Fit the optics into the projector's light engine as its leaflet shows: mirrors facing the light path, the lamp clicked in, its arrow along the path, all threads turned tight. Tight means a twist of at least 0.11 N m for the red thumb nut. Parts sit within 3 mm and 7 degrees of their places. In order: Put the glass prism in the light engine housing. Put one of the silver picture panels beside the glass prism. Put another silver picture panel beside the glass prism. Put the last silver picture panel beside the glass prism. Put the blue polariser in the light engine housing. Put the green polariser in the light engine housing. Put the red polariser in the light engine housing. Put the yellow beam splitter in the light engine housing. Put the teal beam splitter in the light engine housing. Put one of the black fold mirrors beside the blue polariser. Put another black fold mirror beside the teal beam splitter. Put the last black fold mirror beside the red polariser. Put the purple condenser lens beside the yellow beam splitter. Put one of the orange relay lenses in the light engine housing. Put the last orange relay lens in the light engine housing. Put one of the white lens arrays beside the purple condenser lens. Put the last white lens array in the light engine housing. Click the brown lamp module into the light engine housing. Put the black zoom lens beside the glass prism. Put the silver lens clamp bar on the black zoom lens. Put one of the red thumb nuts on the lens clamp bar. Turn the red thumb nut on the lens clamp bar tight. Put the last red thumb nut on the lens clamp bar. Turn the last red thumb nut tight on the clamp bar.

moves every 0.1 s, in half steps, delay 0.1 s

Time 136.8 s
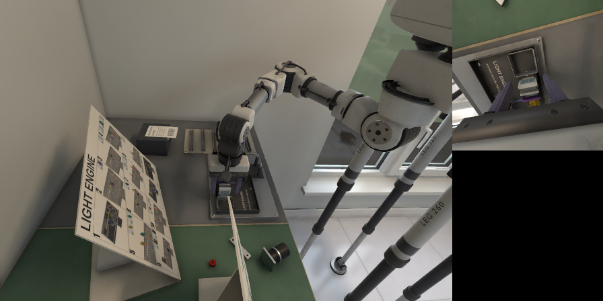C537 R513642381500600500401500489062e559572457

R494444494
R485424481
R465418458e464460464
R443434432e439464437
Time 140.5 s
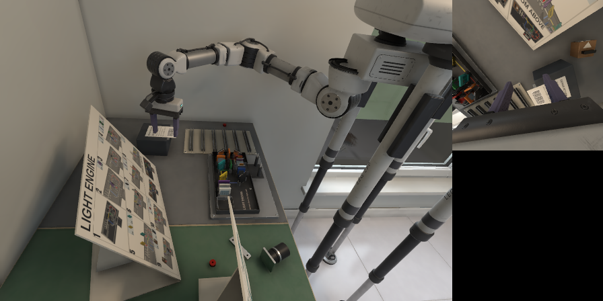C537 R457621424500600500401500515062e526562484

R398500505500506500500e453506433
R384502505500506500500e448506415
R378502504499506503500e444508398
R392514504499506503500
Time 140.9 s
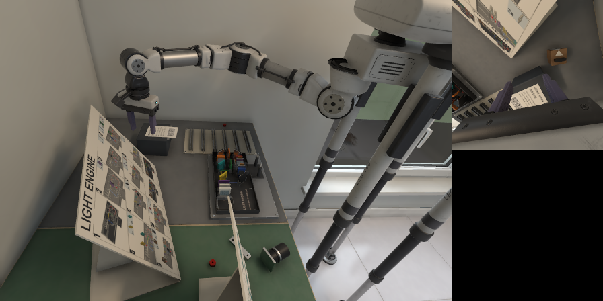C537 R436622425501600499402501519062e517564471

R411526504501506502500
R428536504501504502500
R451542502
R475544502
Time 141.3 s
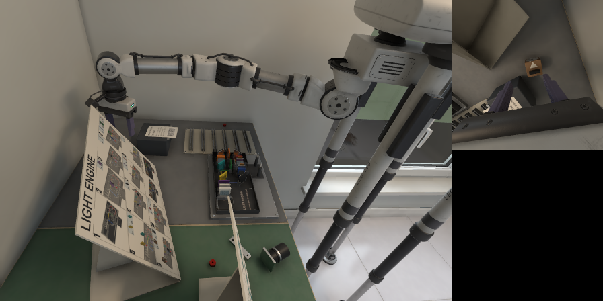C537 R419627426501600499403501522062e508569448

R489530502
R496512501
hold
R500502500
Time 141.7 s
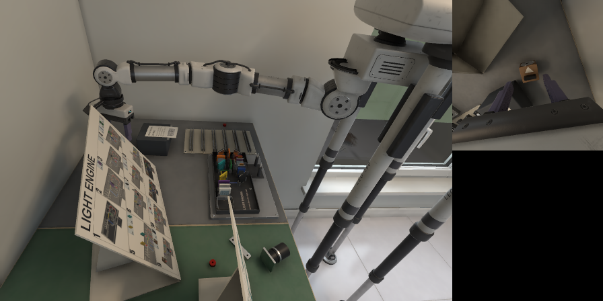C537 R417632426500600500403500522062e506573442

hold
hold
hold
R496516501500502500500
R493534500
